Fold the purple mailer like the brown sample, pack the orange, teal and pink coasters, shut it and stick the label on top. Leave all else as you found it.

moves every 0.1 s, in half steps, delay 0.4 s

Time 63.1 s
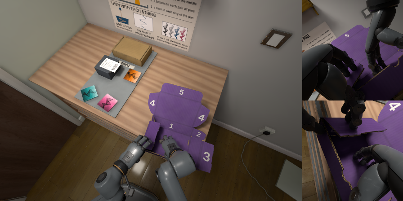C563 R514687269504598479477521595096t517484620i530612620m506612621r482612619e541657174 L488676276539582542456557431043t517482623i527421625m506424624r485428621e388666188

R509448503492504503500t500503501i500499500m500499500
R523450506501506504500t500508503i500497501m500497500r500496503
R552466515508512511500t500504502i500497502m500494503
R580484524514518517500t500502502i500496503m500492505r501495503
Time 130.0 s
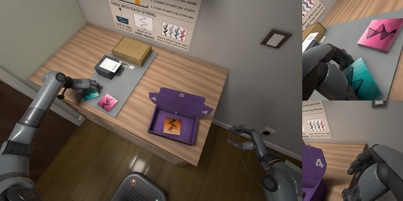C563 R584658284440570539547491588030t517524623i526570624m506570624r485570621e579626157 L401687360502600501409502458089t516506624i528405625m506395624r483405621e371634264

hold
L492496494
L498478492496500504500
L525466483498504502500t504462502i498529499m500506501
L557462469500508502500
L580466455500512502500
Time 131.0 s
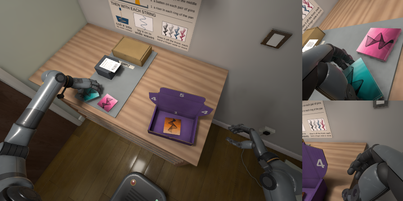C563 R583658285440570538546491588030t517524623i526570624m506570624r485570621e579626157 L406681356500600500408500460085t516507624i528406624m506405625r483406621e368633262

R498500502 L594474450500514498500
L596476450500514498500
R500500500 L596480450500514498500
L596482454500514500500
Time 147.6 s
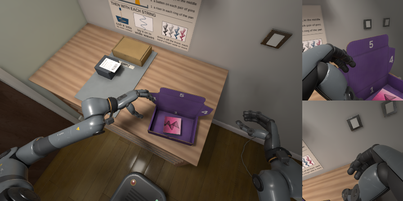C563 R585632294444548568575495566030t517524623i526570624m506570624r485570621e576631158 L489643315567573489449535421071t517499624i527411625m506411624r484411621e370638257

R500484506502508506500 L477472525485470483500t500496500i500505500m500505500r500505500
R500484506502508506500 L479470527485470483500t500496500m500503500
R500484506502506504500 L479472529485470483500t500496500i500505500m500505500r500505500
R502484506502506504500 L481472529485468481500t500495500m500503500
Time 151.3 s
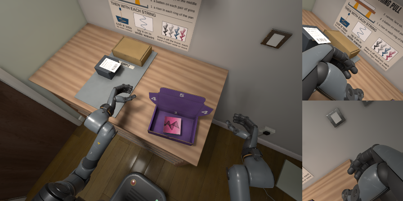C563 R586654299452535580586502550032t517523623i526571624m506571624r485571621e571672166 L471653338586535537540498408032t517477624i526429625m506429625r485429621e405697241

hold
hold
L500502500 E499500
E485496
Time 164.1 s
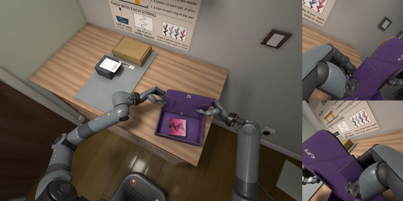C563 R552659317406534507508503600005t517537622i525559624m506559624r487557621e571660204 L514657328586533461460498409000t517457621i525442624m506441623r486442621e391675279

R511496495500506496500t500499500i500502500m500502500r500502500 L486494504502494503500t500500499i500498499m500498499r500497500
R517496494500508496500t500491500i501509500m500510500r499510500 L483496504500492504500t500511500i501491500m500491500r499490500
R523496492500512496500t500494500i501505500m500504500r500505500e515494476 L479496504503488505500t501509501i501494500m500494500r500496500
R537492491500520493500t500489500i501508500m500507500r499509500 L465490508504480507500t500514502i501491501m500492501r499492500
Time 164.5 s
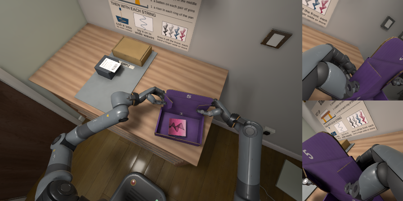C563 R554658316408537509511503599009t517535623i525561625m506560624r486559621e572659203 L512657328586537464462497407006t517462622i525439624m506439624r486441621e390674279

R541484490502522489500t500486499i501510500m500509500r499510500 L458482512507476507500t500514502i501489501m500490501r499490500
R533460493506514480500t500485499i501508500r499510500 L465460513516484514500i501492501m500492501e481474507
R519440497509506470500t500492500 L479442508523496521500i500496500
R510432501511500465500t500500501 L488434508526500526500
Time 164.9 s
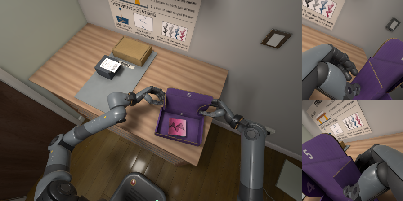C563 R558657315410540515517503598023t517528623i525567624m506567624r486565621e575659199 L508656329586541470468497405019t517468622i525432624m506433624r486434621e388674278

R507436500510500463500 L492436505525500529500i500501500
R500442500510502463500t500507500i500498500m500499500 L501442502527498528500
R488448500511504465500t500503500i500499500 L510448496527496528500t500499500i500501500m500501500r500501500
R476458503512506464500t500506499i500498500 L523458492529494527500t500499500
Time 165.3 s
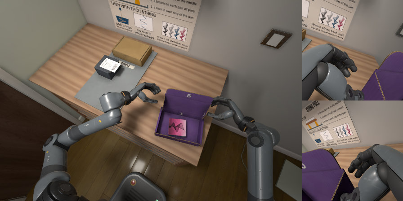C563 R565650314419552526528495596045t517513623i526575624m506575624r485575621e579654194 L501649332584552485479505402041t517481624i526424625m506424625r485424621e384669279

R467468507512508464500t500501500i500500501r500499500 L533466488528492525500
R459472507512510466500t500504500i500498500 L539472487527492523500t500499500i500501500m500501500r500501500
R455474507512510466500t500499500i500499500m500499500r500498500 L542472485528490525500r500502500
R455476507512510466500t500503500i500498499 L542474485528490525500t500495499i500502500m500501500
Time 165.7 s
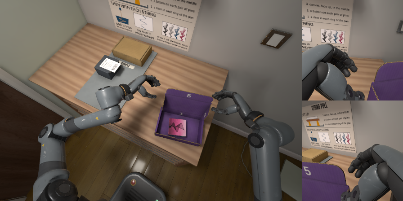C563 R566638315436570532526481595040t517519623i526574624m506575624r485576621e581647195 L501637333572570498478520405041t516482624i526424625m506424625r485424621e386656288

R455476507512510466500t500499500i500500501 L542476485527490523500t500499500i500501500
R459480507511510472500i500501500r500499500 L538480485523492521500t500495500i500502500m500501500
R468484506509508477500i500501500 L529484489518494517500t500501500i500501500
R483490504506504487500 L516490495511496510500
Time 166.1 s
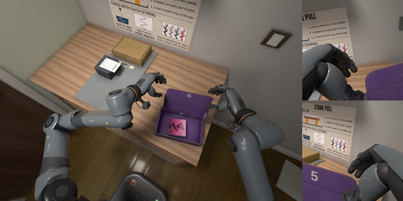C563 R558632317458581542525466591036t517521623i526573625m506574624r485575621e582643194 L508631331557580518479535409039t517481624i526425625m506425625r485425621e397648296

hold
hold
hold
hold
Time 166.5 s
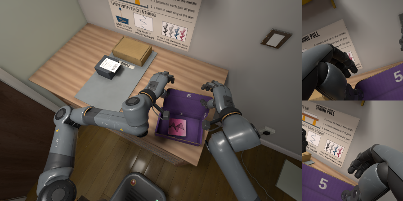C563 R551628319479584551523454586036t517521623i526573625m506574624r485574621e581642197 L516626329542584535478547414034t517477624i526427625m506426625r485427621e410641301

R507516500500502496500t500502500i500498500m500498500r500498500 L513514499501500502500t500498500i500501500m500502500r500502500
R514532500500504493500t500503500m500500501r500495500 L525526498504500502500t501494499i500503499r500504500e515502502
R514538500503506493500t501515497i499492498m500497499 L529532498505500504500t500498500i500502500r500502500
R513530499506506494500t500503500i500497500m500496500 L525530498505498504500t500495500i500503500m500501500r500505500
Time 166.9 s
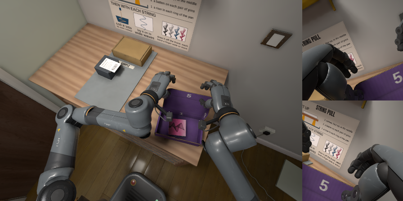C563 R550627319481584551522453585037t517521623i526573624m506574624r485573621e581642198 L516626329541584537478548415036t516480623i526427625m506427625r485427621e411641301

R505518497508504495500t500502501i500497501m500495500r500495500 L517520496507498503500t501486497i499508499m500505499r500504500
R500506493511500495500t500498502i500499501 L508510495509500499500t500497500i500503500m500505500r500505500
R496500490512500497500t500501501i500496501m500496501r500495500 L500504493511500498500t500498500i500504500m500505500r500505500
R498500489512500497500t500504500i499495500m500495500r500495500 L497502492510500496500t499502502i500502501m500504501r500505500
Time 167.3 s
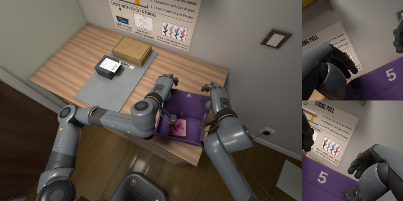C563 R553632319486584552523451584031t517525623i526571624m506573624r485570621e581645196 L520630329539584538477549416030t517476623i526429624m506428625r485429621e414641302

R496500490512500497500t500505500i500495500m500495500r500495500 L497502492510500496500i500503500m500505500r500505500
R497502492512500497500t500505500i499493500m500494500r500495500e500516486 L497502495511500498500t500498500i500504500m500505500r500505500
Rt500505500i499494500m500495500r500495500 L498502494511500498500t500495500i500505500m500505500r500505500
Rt500505500i500498500m500495500r500495500 L497500492510502496500t500497500m500505500r500505500
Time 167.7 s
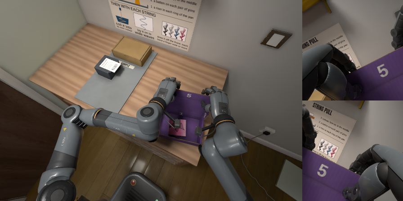C563 R553635318489580559522444580024t517527624i525567625m506568625r486565621e581649193 L523633328538581544478554419020t517470623i525434624m506433624r486435621e416643302

Rt500505500i500500499m500494500r500495500 Lt500501500i500505500m500505500r500505500
R500502500t500505500m500495500r500495500 L500500500502500499500t500501500i500505500m500505500r500505500
Rt500500499m500495500r500496500 Li500505500m500505500r500505500
Rt500505498i500497499m500499499r500498500 Li500499500m500505500
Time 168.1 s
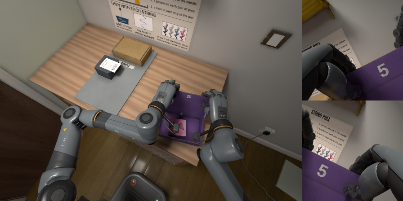C563 R553635316491575565521438575012t517533624i525561626m506561625r486559621e581653190 L522634327540577550479561423015t517470624i525438625m506439625r486441621e414644301

Rt502519493i499489497m500496497r500497499 Lt501489497i500506497m500502498r500503500
Rt504531486i499483493m500492495r500496498 Lt503475491i499513494m500505496
Rt505535482i498481492m500490495r500494497 Lt505465484i498520491m500507495
Rt505532483m500490495 Li498519492m500508496
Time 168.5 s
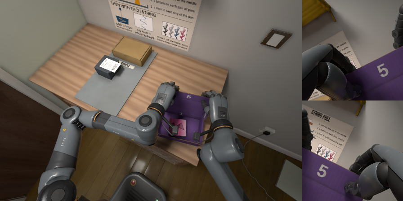C563 R553635316491576565521438575006t517536624i525561625m506555625r487554621e581653190 L522633326541575552480563425010t516470624i524442625m506445625r487447621e414645301

Ri499484493r501494497 Lr501507497
R500496500 Lt504471486i498519491m500509496
Lt504470486i498520491m500510496
Lt504470485
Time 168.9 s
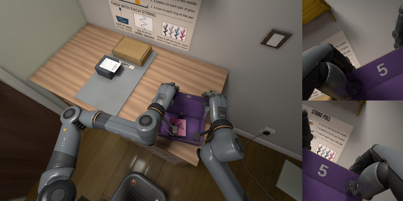C563 R553635317491576565521438576000t517540622i524557623m506554624r487553621e581653190 L522634326541575551479562425000t517463622i524446623m506448623r487449621e414645301

hold
hold
R493502493516500495500 L491504494517498496500
R486508485532500491500 L484510486532498491500
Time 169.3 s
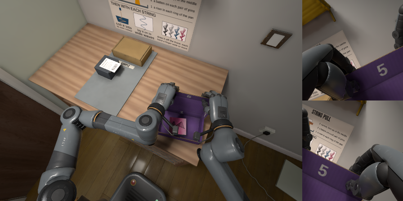C563 R553635317491576564521438576000t517541622i524556623m506554624r487553621e581652190 L522634326541575551479562425000t517462622i524447624m506449623r487450621e414645301

R485512481538502490500 L482514483538500490500e466514491
R484510482538502490500 L482512483540500489500e470512490
R483512485538500490500 L481514486538500490500e472518489
R484512486537500491500 L483516487538500490500e475516490
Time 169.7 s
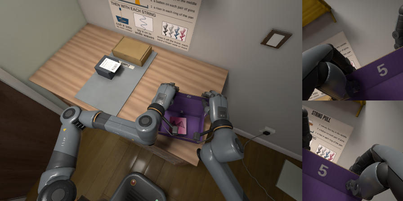C563 R552635316492573567519435573000t517541622i524556623m506554624r487553621e580655189 L522634326542573554480566427000t517463622i524447624m506449624r487451621e413645301

R486514485532502491500 L483516487534500490500
R485514488526502493500 L482518490526500493500
R486516492517502496500 L481520493516500495500
R486516497508502497500 L482520497508500497500
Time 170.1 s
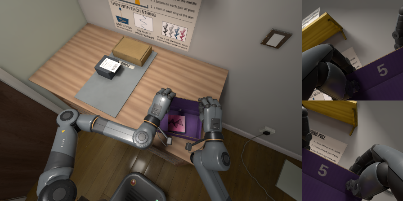C563 R549637313496552585514416552000t517541622i524556623m506554624r487553621e571674184 L518635323546552572486584448000t517463622i524447624m506449624r487451621e407648299

R489516502 L485520502504500500500i499518491m500509494r501506497
R492516505501500502500t504524489i499488495m500493497r500494497 L488520508t503477491i499514494m500507496r500505498
R496514509t501508497i500496499m500497499r500498499 L493518512t501492497i500505498m500503498r500502499
R500512512497500502500t500499500i500501500m500501500r500501500 L497514514497498499500t500501500i500499500m500500501r500499500
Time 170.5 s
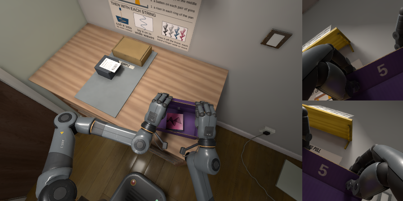C563 R546639311499535594510407535000t517541622i524556623m506554624r487553621e555690182 L515637320549535580491593465000t517462622i524447624m506449624r487450621e403650297

R503508512494500502500t500498500i500501500r500501500 L501510513494498502500t500502500i500499500m500499500r500499500
R502504511489500502500t500499500m500499499r500499500 L502506511490498504500m500501499
R501496509486500504500t500499500m500499499r500499500 L503498508488500503500t499502500i500501499m500500499r500500499
R499490503486500504500t500497500i500502499m500503499r500503500 L500494504486500504500t499504500i500498499m500497499r500497500
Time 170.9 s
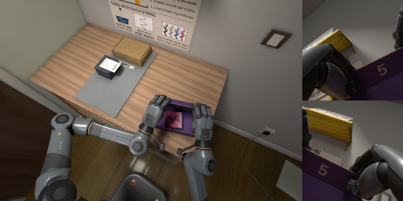C563 R543640310499533594509406533000t517541622i524556623m506555624r487554621e550693182 L513639320550533581491594468000t517462622i524447624m506448624r487450621e400651296

R500488500486500504500t500488500i501511500m500510499r499511500 L499492503486500504500t499511501i501490500m500489500r499488500
R498488501486500504500t500491501i501508501m500507500r499508499 L500488500486500504500t500507501i501493500m500491500r499492500e503486505
R498488501486500504500t500490501i501513501m500509501r499509499 L499486498486500504500t500508501i501488500m500489501r499490499e503484505
R500486500486500504500t500493501m500507501r499507500 L498484501483500504500t500503501m500495501r499494500e505486504
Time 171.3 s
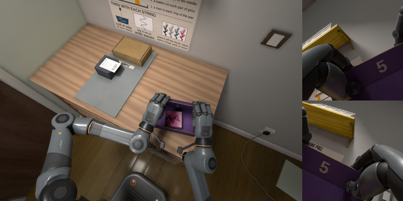C563 R544641312498539592510409539002t517539622i525559624m506556624r487555621e556689183 L513640322548538579490592462002t517464622i524444625m506447624r487448621e400651296

R497476499489502502500i500505500m500506500 L494470506479500504500t500506501i501490500m500493501r499490500e496478505
R496462500494504499500i500499500m500504500r500504500 L489454512474502504500t500502500i500498500m500497500r500494500
R494452502500504496500i500496500m500502500e520466520 L484442515470504505500t501502500i500499501m500496500r500495500
R494450502501504494500i500499500r500499500 L479444518467506504500t500501500m500497500r500497500
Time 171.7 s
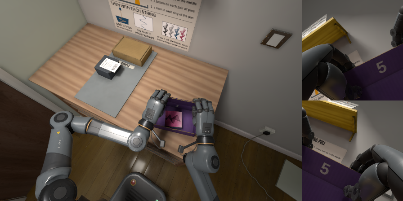C563 R544639312497548588513413548021t517529623i525568624m506565624r486564621e565681184 L513638322547548574487587452020t517473623i525435624m506437624r486439621e401648297

R489454505504506495500t500502500r500499500 L470468519467512504500t500502500i500499500m500496500r500497500
R479460508510508494500t501509499i500498500m500498500r500497500 L458498520468518502500t500502500
R463472516520512490500t500503500i500496500m500495500r500497500 L446522523470522498500t500503500i500498500m500497500r500497500e401460449
R452484521526514486500t500503500r500496500 L440534524472524497500r500498500e394442430
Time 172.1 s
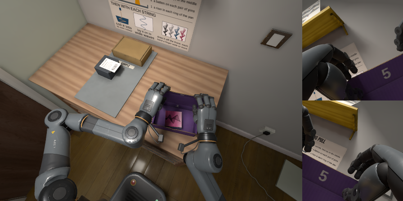C563 R543632313499552585514416552031t517524624i526572624m506571624r485570621e570674188 L511630324546562563483576437030t516477624i526428624m506431624r485430621e399642298

R446492523527514487500i500496500m500495500 L440538522472526497500t500504500i500497500m500497500r500497500e405430421
R445496525526514488500t500501500i500496500m500496500r500497500 L446540520473526498500t500502500i500498500m500498500e428412420
R444500528524512489500i500496500 L456550521473526498500t500504500i500496500m500497500r500497500
R446504530522510490500t500506498r500498500e438522532 L465560523474526500500t500502500i500498500
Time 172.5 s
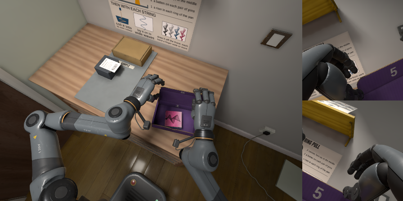C563 R539623314507546589513411545024t517529623i526570624m506570624r486568621e567674195 L503628327552575540474559424035t517479624i526427625m506427625r485427621e384634292

R446506530521510492500t500501500i500499500m500498500e467500530 L476568525476526499500t500504500i500496500m500496500r500496500
R447504529521508492500t500505499i500497500e484486531 L486574526478526500500t500501500i500499500m500499500r500499500
R467502519513506494500t500497501i500500501m500499500 L497586528479528501500t500504500i500496500m500496500r500496500
R487500509505502497500t500504499i500497499m500498499 L504598528481530503500t500501500i500499500m500499500r500499500
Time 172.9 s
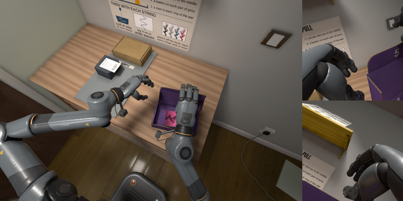C563 R528621320519527594508404526019t517529623i525565624m506564624r486564621e551683204 L492637331558580514459544420041t517482624i526425625m506424625r485424621e368616276

Rt500498501i500500501m500500501 L509604525482532502500t500504500i500496500m500496500r500496500e530604547
Ri500499500m500500501 L510604522482532502500
Ri500501500m500501500 L509570513487522501500
L505526504496510500500
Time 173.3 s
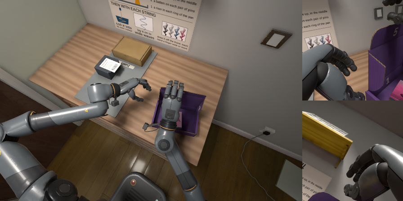C563 R518622326526513596504401512013t517533623i525563625m506563624r486563621e545682210 L488653336559580489444531423047t516485624i526422625m506421625r485421621e369617277

L499502498
hold
hold
hold
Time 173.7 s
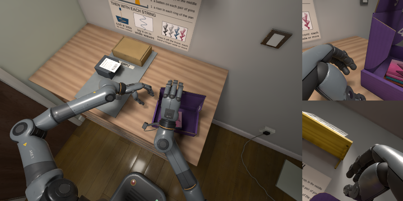C563 R518622326527513596503401512015t517531624i525562625m506563625r486563621e546682210 L490673341554578468429521433054t516488624i527418625m506418625r484418621e376638285

R500502500
R500502500 L500500500
L500500500
hold
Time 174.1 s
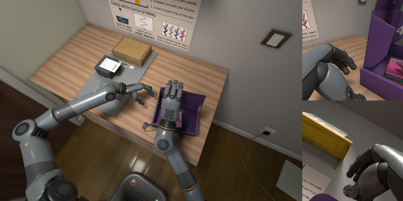C563 R518621326526512596503401512015t517531624i525563624m506563624r486563621e546682210 L490673340554578467428522434054t516488624i527418625m506417625r484417621e376639285

hold
R501498509e508490505 L516510506501502502500
R504498514500498500500e514480510 L532518513501506502500
R507498519e517478513 L540522515503508501500
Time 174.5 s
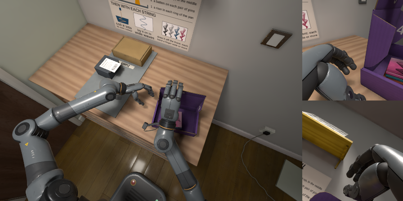C563 R518622326526512596503401512015t517531624i525563624m506563624r486563621e546682210 L490673341554578468428521434054t516488624i527418625m506417625r484417621e376639285

R508498521e515480512 L540522515504506502500
R504496517e508484512 L537520510503506501500
R501498513 L532516506501506502500
R502500511500498500500 L526516500501504502500
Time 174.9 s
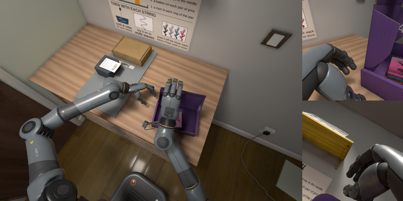C563 R518622328526512596503401512015t517531624i525563624m506563624r486563621e547680211 L494676343552579466426521436054t516488624i527418625m506417625r484417621e379642288

R503502508 L523512499503502501500
R502504503 L517512494
R500504500 L512508490
R499506498 L510506486500500500500
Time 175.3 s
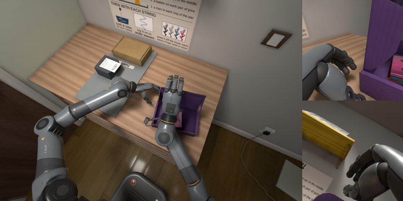C563 R519621332526512596503401512015t517531624i525563624m506563624r486563621e549677214 L501680345550580465423521439054t516488624i527418625m506417625r484417621e388647292

R500506500 L509506485
R500506500 L509506485
R500506500 L508508486
hold
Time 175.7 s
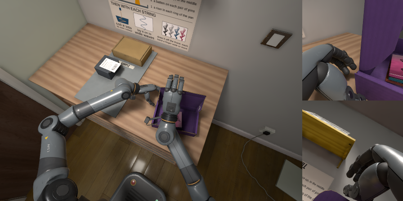C563 R519622333525512596503401512015t517531624i525563624m506563624r486563621e549677214 L505683343549580466423522440054t516488624i527418625m506417625r484417621e390649293

L502500496
hold
Rt500497500 L500500500
hold
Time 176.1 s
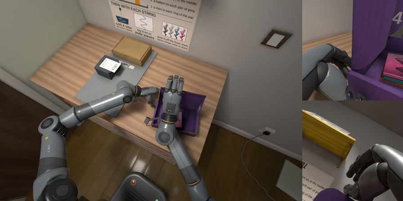C563 R519623332525512596503401512014t517533623i525563624m506563624r486563621e549677214 L506684340549580465423521440054t516488624i527418625m506417625r484417621e390650292

R501504497
R498508494t499495501
R497510492
R498512494t499493501
R500514496t499492501
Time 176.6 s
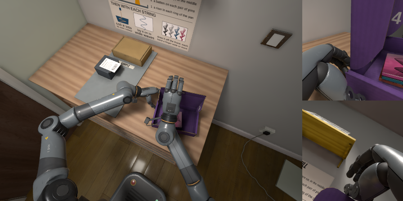C563 R519623332525512596503401512013t517533623i525563624m506563624r486563621e549677213 L506684340549580465423521440054t516488624i527418625m506417625r484417621e390650292

R500516496t499491502
R500516496t499489502
R500518496t499488503
R501518497t499487502
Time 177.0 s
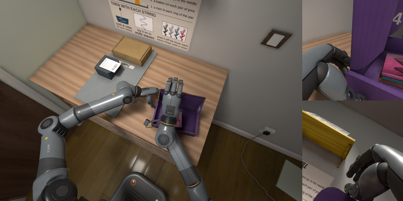C563 R518624330525512596503401512011t517535622i525563624m506563624r486563621e549678212 L506684340549580465423521440054t516488624i527418625m506417625r484417621e390650292

R502518499t500485503
R502520499t500484502
R502522499t499483503
R501524502t499482502
